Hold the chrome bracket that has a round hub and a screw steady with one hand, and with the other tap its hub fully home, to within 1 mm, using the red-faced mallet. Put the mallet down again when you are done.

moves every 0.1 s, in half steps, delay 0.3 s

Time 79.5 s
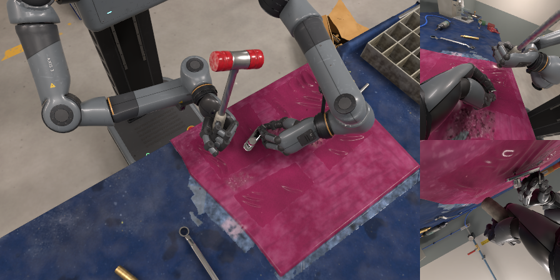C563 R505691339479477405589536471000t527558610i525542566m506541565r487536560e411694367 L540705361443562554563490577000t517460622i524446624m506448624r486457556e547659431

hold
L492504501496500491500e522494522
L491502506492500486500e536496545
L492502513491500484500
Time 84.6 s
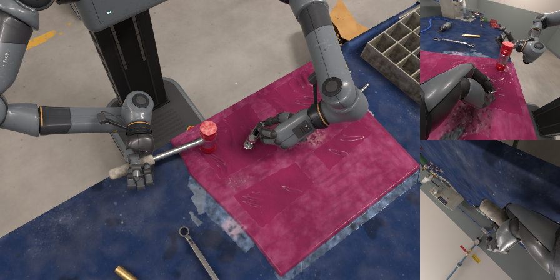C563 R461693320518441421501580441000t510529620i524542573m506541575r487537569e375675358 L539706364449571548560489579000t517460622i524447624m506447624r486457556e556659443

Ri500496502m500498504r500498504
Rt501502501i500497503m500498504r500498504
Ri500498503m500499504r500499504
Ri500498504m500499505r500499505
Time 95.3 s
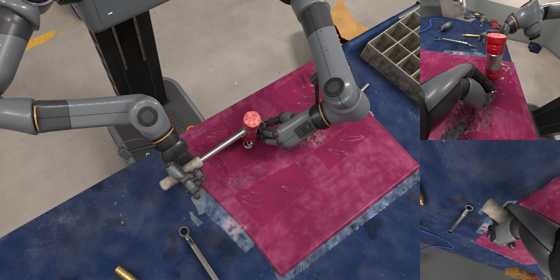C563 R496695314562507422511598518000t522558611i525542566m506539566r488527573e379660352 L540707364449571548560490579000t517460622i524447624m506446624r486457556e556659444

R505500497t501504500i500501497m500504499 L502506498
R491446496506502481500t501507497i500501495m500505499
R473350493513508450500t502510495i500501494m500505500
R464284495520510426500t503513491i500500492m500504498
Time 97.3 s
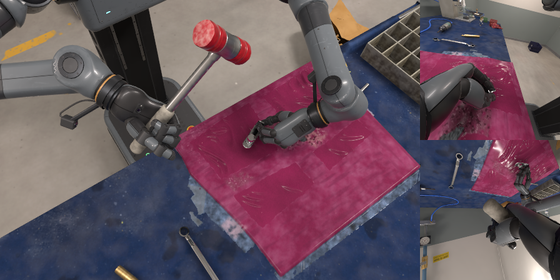C563 R485636312551482416570566528000t522558611i525542567m506539566r488527571e361643358 L538706365450572548560489579000t517460622i524446624m506447623r486457556e556659443

R548830517454500605500 L498504498
R528682515475500558500t501503501i500499497m500501497
R489410502516500470500t501505499i500499495m500501496
R455226488543500412500t502507496i500498494m500502495r500500498
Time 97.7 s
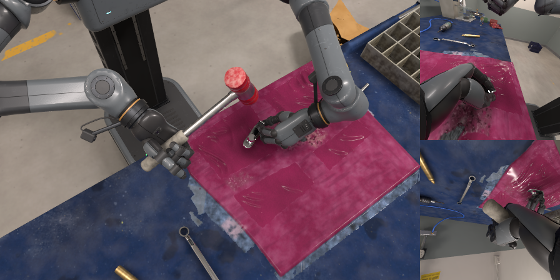C563 R491672313557489418538591514000t522560609i525543566m506540566r488527569e370655354 L539706365449571548560489579000t517460622i524446624m506447623r486457556e556659444

R447164488550498393500t503510493i500500493m500502494e402386533 L489500502
R461238493540496416500t503511492i500500492m500501493e438420529
R489376494520496459500t503512492 L500506500
R516548493496500513500t500503500i500499497m500502498
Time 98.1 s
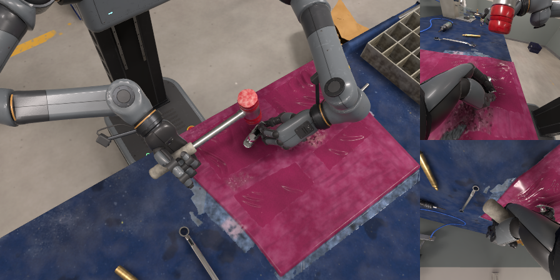C563 R491667313555487418543589515000t521557612i525542567m506539567r488528568e369654355 L539706364449571548560489579000t517460622i524447624m506447623r486457556e556659443

R535712500472502566500t501505498i500499496m500504498r500500499
R543808510458502596500t502508495i500499495m500504499r500500498 L498504498
R546832517457500604500t503510493i500500493m500504498r500500496
R527682517477498559500t503511493m500503497
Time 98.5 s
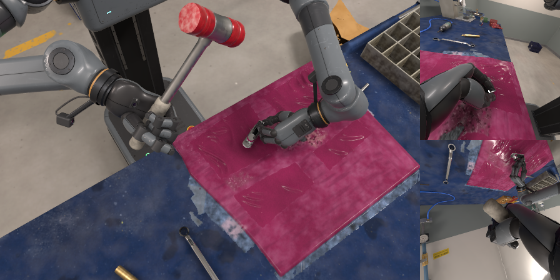C563 R487638311552483416567568528000t522558610i525542566m506539565r488527566e362645358 L539706365449571548560489579000t517460622i524446624m506447623r486457556e556659443

R489410502513500472500t503512492m500502495
R456226486543500412500
R448166486550498393500t501504499i500499497m500500496 L491500502
R461238493540498416500t502507497i500499495m500501495
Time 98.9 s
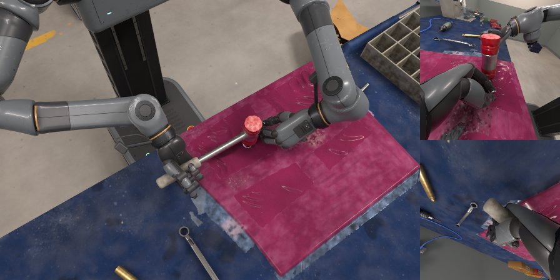C563 R496696314559494420513599502000t522559610i525543566m506540567r488528564e380665353 L539706364449571548560489579000t517460622i524447624m506447623r486457556e556659444

R489372496520498457500t503509493i500499493m500501493
R515548495496498511500t503510493i500500493r500500499
R533712500472500566500t503511493r500500497 L500506498
R541808510458502596500t503512492i500500493r500500496
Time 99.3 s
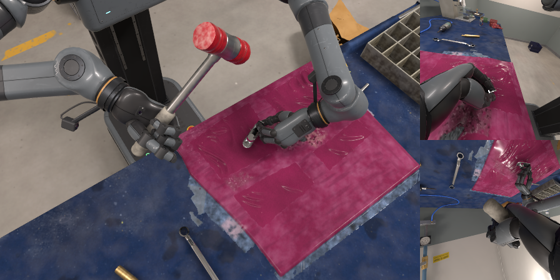C563 R486636311550482416569567527000t521558611i525542567m506539566r488527563e362644358 L538706365450572548560489579000t517460622i524446624m506448623r486457556e556659443

R548832517456500606500
R534706516473500568500t500504499i500499497m500503499
R501490508502500498500t501506497i500499495m500504499
R480386500519500465500t502509494i500499494
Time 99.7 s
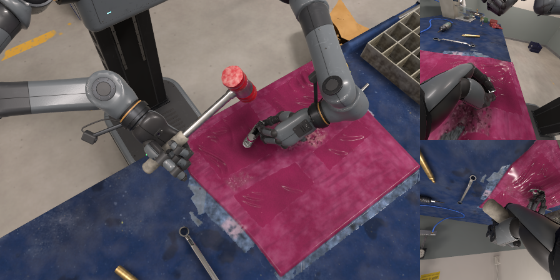C563 R492672312557489418538591514000t522559610i525542566m506539565r488528560e370656354 L539706365449571548560489579000t517460622i524446624m506447623r486457556e556659444

R484420499513498474500t503511493i500500493m500504498
R494480497t503512492m500503497r500500499
R503500494504500499500t504512491m500503496
hold
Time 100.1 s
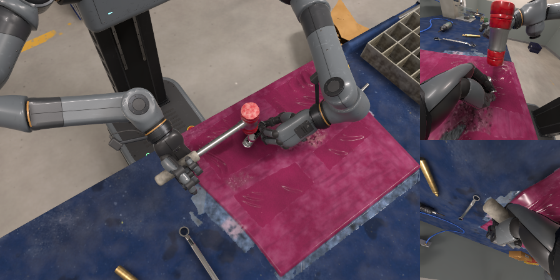C563 R494685314558492419523597507000t521558611i525542566m506540567r488528559e376661353 L539706364449571548560490579000t517459622i524446624m506447623r486457556e556659443

R500498500
R499496504500502490500
R504494509498506477500
R511494518496510469500
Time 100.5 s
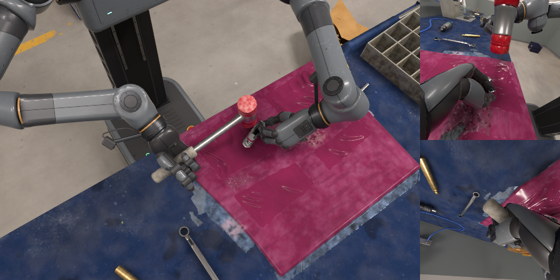C563 R494683314559492419526596509000t522559609i525542566m506540566r488528559e374659353 L539706364449571548560489579000t517460622i524446624m506447623r486457556e556659443

R515492527494510466500
R516496533494508464500
R517500538494510464500
R520504544494510464500
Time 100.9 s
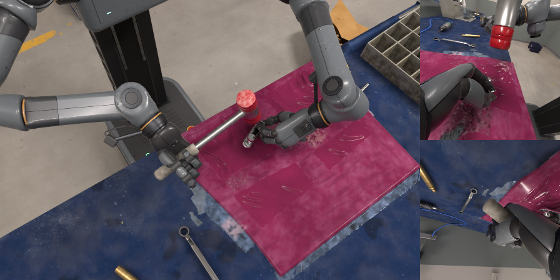C563 R495682316553481417539592504000t522560609i525542566m506540566r488528559e375666355 L539706365449571548560489579000t517460622i524446624m506447623r486457556e556659443

R523508551492508466500
R525512553492508466500
R526516558494510466500
R529518562494510464500
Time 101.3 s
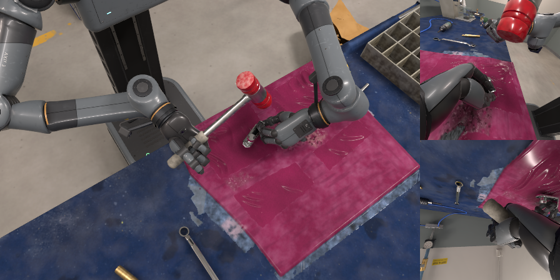C563 R498681323542466416558581496000t522560609i525542566m506540566r488528559e380681360 L539706365449571548560489579000t517460622i524446624m506447623r486457556e556659443

R533520565494510464500t500501502i500499498m500500498
R534524569494508466500t500504500i500499496m500500497
R535524576492508466500t501506497i500499494m500501495
R526518558495506473500t503511493i500500493m500502494
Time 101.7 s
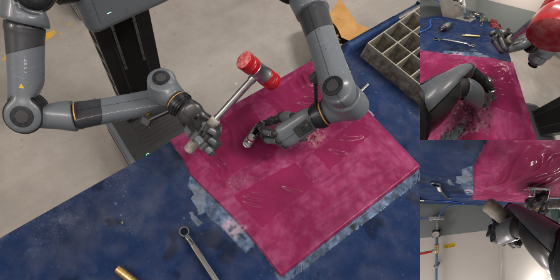C563 R504684337523451416578561485000t522560609i525542566m506540566r488528559e391695368 L539706365449571548560489579000t517459622i524446624m506447623r486457556e556659443

R511508526t503512492i500500492
Rt503512492
hold
hold
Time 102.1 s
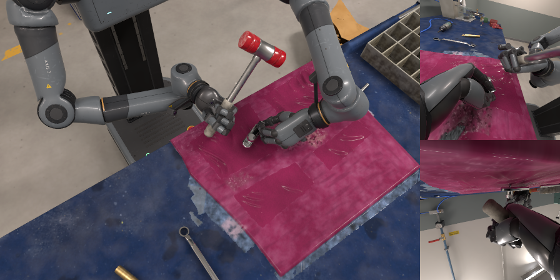C563 R510689352505442419588541477000t521558611i525542566m506539566r488528558e404703376 L539706365449571548560489579000t517459622i524446624m506447623r486457556e556659443

hold
hold
R499498496
hold
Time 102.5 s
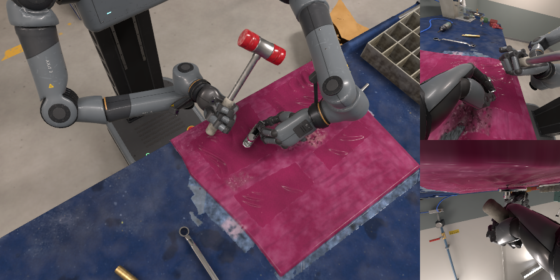C563 R510689353505442419589540477000t522559610i525542566m506539565r488528558e404703377 L539706365449571548560489579000t517459622i524446624m506447623r486457556e556659443

hold
hold
R465430449513494506500e452472465
R429360401521486516500e404440436
R417334389525482517500e397418432 Lt506465479m500522485
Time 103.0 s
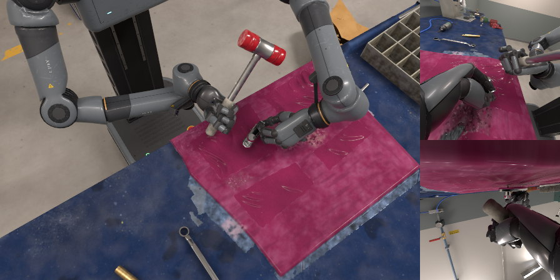C563 R510689353505442419589540477000t522559610i525542566m506539565r488528558e404703377 L539706365449571548560489579000t517459622i524446624m506447623r486457556e556659443

R424348403523482517500e409404441
R431352408521484516500e415384444
R439364414520484514500
R440374416520486514500
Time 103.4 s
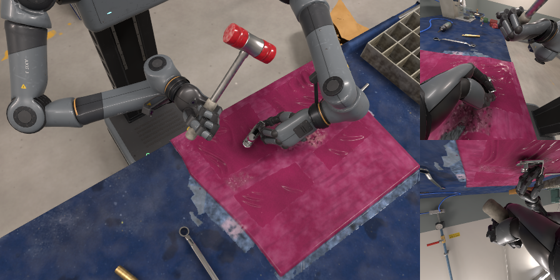C563 R499666335517453414585551489000t522559610i525542566m506539565r488528558e388692366 L539706364449571548560489579000t517460622i524446624m506447623r486457556e556659443

R449398432518490511500
R474446467
R507552495498500520500
R537698507478502563500
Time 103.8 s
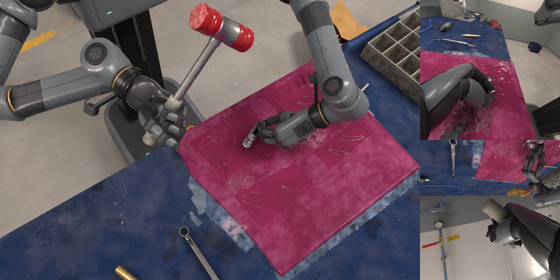C563 R485636315533467412578562506000t522559610i525542566m506539565r488528558e369664357 L539706365449571548560489579000t517460622i524446624m506447623r486457556e556659443

R553800512462502595500t501502501i500499498m500502500
R556834516456500606500t502505498i500499496m500503499e589608500
R535706519474498566500t503508495i500499495m500504499e564572504
R489438502512498480500t503510493i500500492m500503497
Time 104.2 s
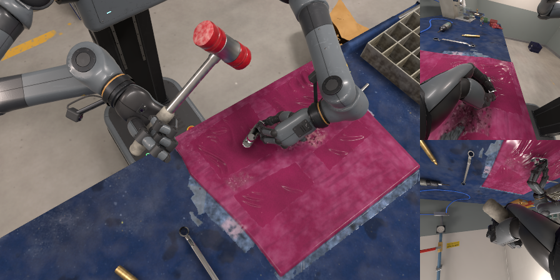C563 R485649312542472413561579504000t522559610i525542566m506539565r488528558e368660356 L539706365449571548560489579000t517459622i524446624m506447623r486457556e556659443

R452236483540500414500t503511493m500503496
R442162483548500391500t503512492m500502494
R453230489541498412500
R481358494521498453500
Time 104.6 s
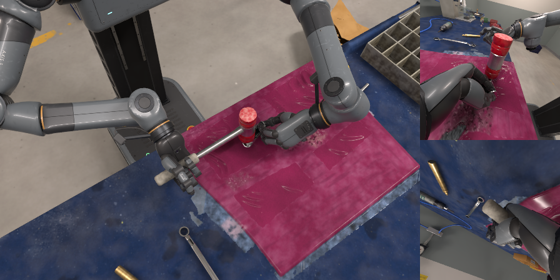C563 R494691315554478419519597486000t522558611i525542567m506540567r488528558e376671356 L539706364449571548560489579000t517460622i524447624m506447623r486457556e556659444

R511534496499500508500t501504499i500500497m500500498
R536698503475502560500t501507496i500499496m500499497e525552498
R549802511460502596500t502510493i500499494e558590496
R556834518456500608500i500500493m500501495
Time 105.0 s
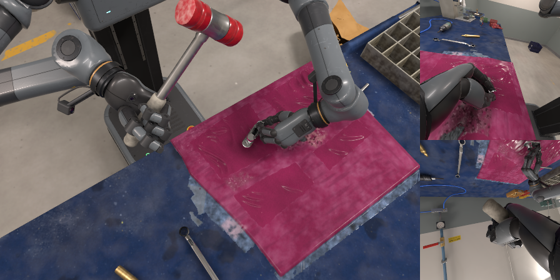C563 R482630312536472411576564511000t522559610i525542566m506541566r488528558e366655357 L539706365449572548560489579000t517459622i524446624m506448623r486457556e556659443

R538704517474498566500t503511492m500502494
R492436501510498479500t503512492
R452238483540500416500t501502501i500499498m500501499
R440164483549498391500t502505499i500499496m500501498
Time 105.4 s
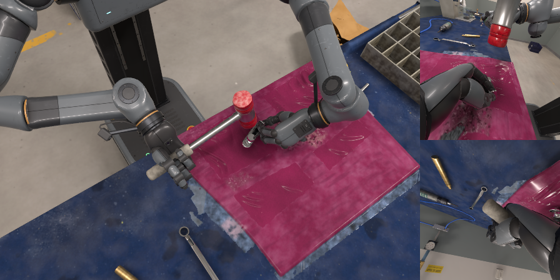C563 R490677313550475417534594492000t522559610i525542566m506540566r488528558e377672356 L539706365449571548560489579000t517460622i524446624m506447623r486457556e556659444

R453230491541496412500t503508496i500499495m500502498
R481364494520498455500t503511492i500500492m500502496
R511534496499500508500t503512492e504518501
R536698501475502560500t503512492m500502495
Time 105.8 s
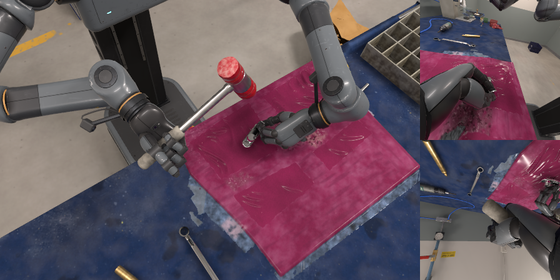C563 R485647311541471413563578504000t521557612i525542567m506540566r488528558e367659356 L539706365449571548560489579000t517459622i524446624m506448623r486457556e556659443

R549800509460502594500
R556830518456500606500
R541728522470498576500t501504499i500499497m500500498
R504510509499498504500t501507496i500499496
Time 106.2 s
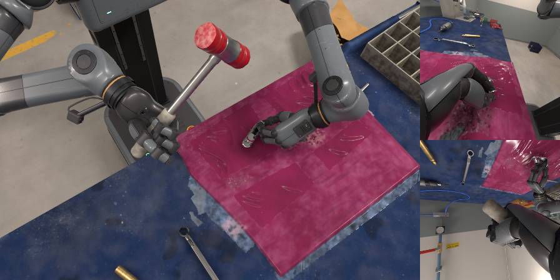C563 R486650311542473413561579505000t522559610i525542566m506540566r488528558e368660356 L539706365449571548560489579000t517459622i524446624m506447623r486457556e556659443

R478392496518500467500t502509493i500499494m500501496
R480418496513500476500t502511493i500500493m500502496
R494474499506498491500t503512492i500500492m500502494
R503498496t504513491
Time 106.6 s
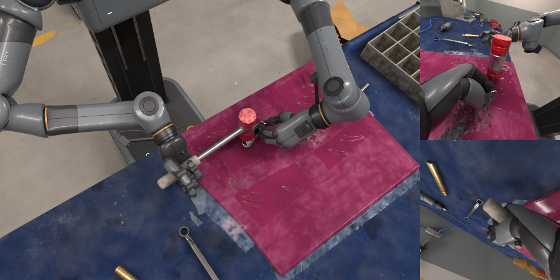C563 R494691315554477419520597486000t521557611i525542567m506540566r488527558e379673356 L539706364449571548560490579000t517460622i524447624m506447623r486457556e556659444

hold
R492498499509506498500
R472496499520516493500
R464496499526522491500t500502501i500500498m500500499
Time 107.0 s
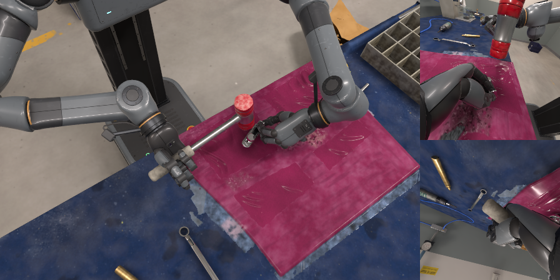C563 R491681314552476418530595491000t522559610i525542566m506540566r488528558e375669356 L539706364449571548560489579000t517460622i524446624m506447623r486457556e556659443

R467496502530524489500t501505499i500500496m500501498
R473496505530526489500t502508496i500500495
R474496507530526489500t503511493i500500493m500502496
R476498508530526489500t504512492m500502494
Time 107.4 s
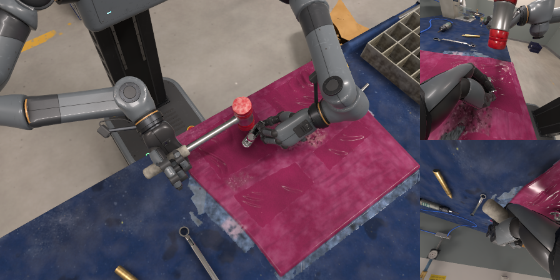C563 R486681314543483411532595497000t522559610i525542566m506540566r488528558e374668356 L539706364449571548560489579000t517459622i524446624m506447623r486457556e556659443

R480498509530526489500t504512492i500500493
R482498509530524491500e518514499
R482498509530524491500
R482500511528526489500
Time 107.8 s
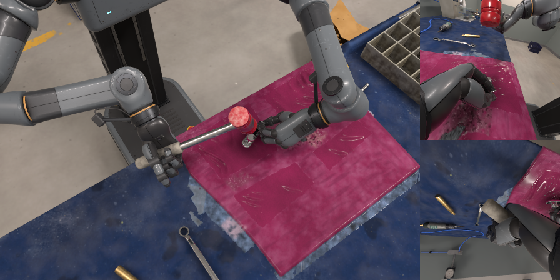C563 R480681315524501403539592510000t522558611i525542566m506541566r488528558e375669356 L539706364449571548560489579000t517459622i524446624m506447623r486457556e556659443

R484498511528526489500t500502501i500499498m500500499
R488500512528526489500t501505498i500499496m500500498
R488502512528526489500t502508494i500499494m500500497
R488502512528526489500t502509494i500500493m500500495
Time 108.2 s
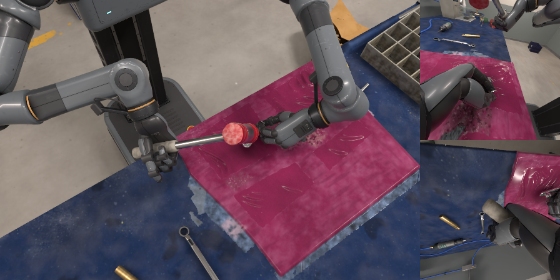C563 R475681317506520402547586521000t522559610i525542566m506541566r488528558e379671355 L539706364449571548560489579000t517459622i524446624m506447623r486457556e556659443

R490502512528524489500t503510494m500501494
R490504512528524489500t503511492i500500492m500501493
R490506512528524491500
R491506515526524491500e505496497
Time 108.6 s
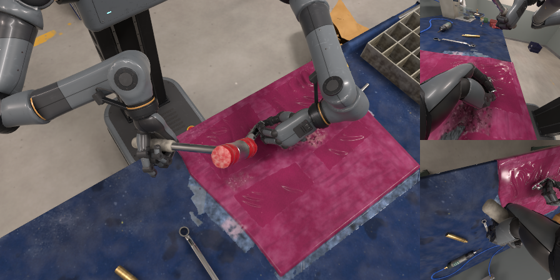C563 R471683320489540409557578528000t521558611i525542566m506540566r488528559e384674355 L539706364449571548560489579000t517459622i524446624m506447623r486457556e556659443

R493506515526526489500t501502501i500500498m500501499e492476490
R490508512526526489500t502505499i500500497e482466489
R490510512528524489500t503508496i500500496m500502498e481470492
R493512515526524489500t503512493i500500494m500502496e484480497
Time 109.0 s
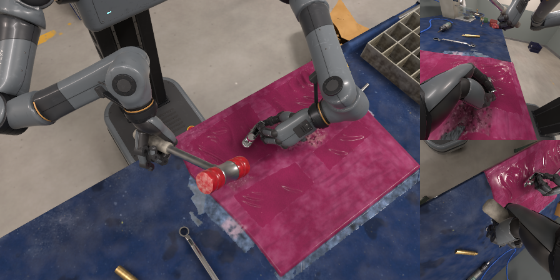C563 R469685324477559423566568532000t522559609i525542566m506540566r488528559e387675355 L539706364449571548560489579000t517460622i524446624m506447623r486457556e556659443

R493512515526524489500t503512492i500500492m500502494e482482499
R491512515526524489500t503512492m500501493e486492501
R494512513526524491500
R494516513526526491500
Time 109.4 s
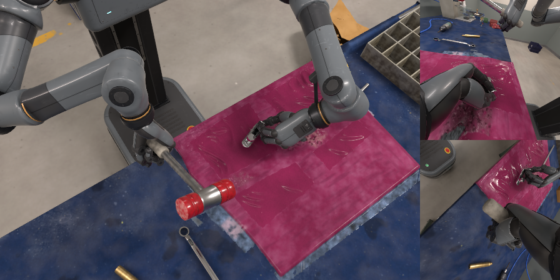C563 R467687327468573440575558531000t522558611i525542566m506541567r488528559e384668353 L539706364449571548560489579000t517459622i524446624m506447623r486457556e556659443

R494518513524526490500t501502500i500500498m500500498
R493518515522524490500t501505497i500500496 Lt505465480
R493518515522524490500t502508494i500500495m500501496
R493518515523524488500i500500493m500501494
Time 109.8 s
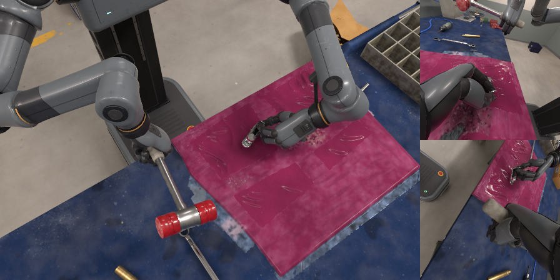C563 R465692332463587467585546526000t522559610i525542566m506540566r488528559e382669353 L539706364449571548560489579000t517459622i524446624m506447623r486457556e556659443

R493520515522524490500t503510493
R491520515522524490500t503511492i500500493m500501493
R491520515524524490500
R493522515524524492500
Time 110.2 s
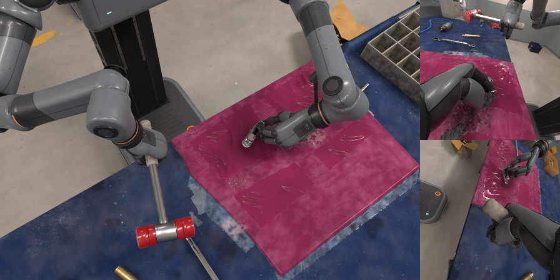C563 R463696336465593491592536517000t522558610i525542566m506540567r488528559e379674356 L539706364449571548560489579000t517460622i524446624m506447623r486457556e556659443

R493524515524524492500
R494518511518520493500
hold
R500500502498502498500
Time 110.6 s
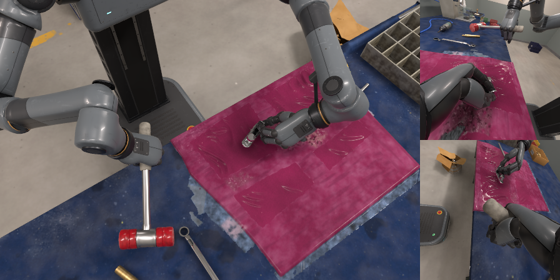C563 R461702341471594516596528506000t522559609i525542566m506540566r488528559e375679361 L539706364449571548560489579000t517460622i524446624m506447623r486457556e556659443

hold
R500498500
hold
R500500498
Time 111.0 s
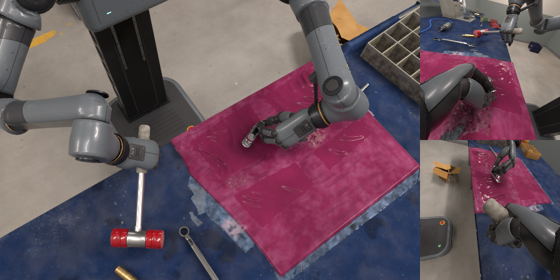C563 R461704343476593528597525499000t522559609i525542566m506540566r488528559e372681363 L539706364449571548560489579000t517460622i524446624m506447623r486457556e556659443

R501518492
R503538486
R502540488
R501530494
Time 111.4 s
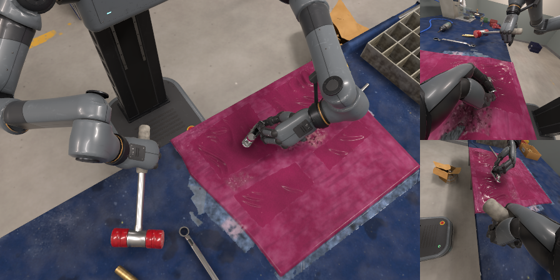C563 R461705343476593528597525500000t522559609i525542566m506540566r488528559e372681363 L539706365449571548560489579000t517460622i524446624m506447623r486457556e556659443

R500516500
R500504500
hold
hold
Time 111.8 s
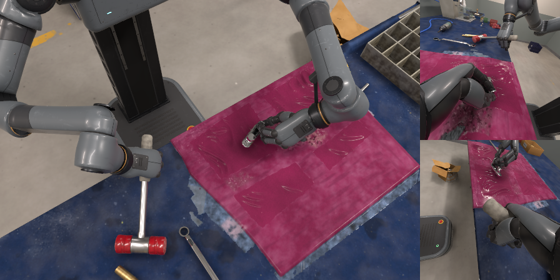C563 R461713341476593528597525500000t522559609i525542566m506540566r488528559e373683365 L539706364449571548560489579000t517460622i524446624m506447623r486457556e556659443

hold
Rt498492506i500497504m500498505r500498506
Rt498477508i500498504m500501508r500500510
Rt499471512i500498505m500501509r500501511
Rt501471509i500499505m500502510r500502511
Rt499473505i500498504r500503511
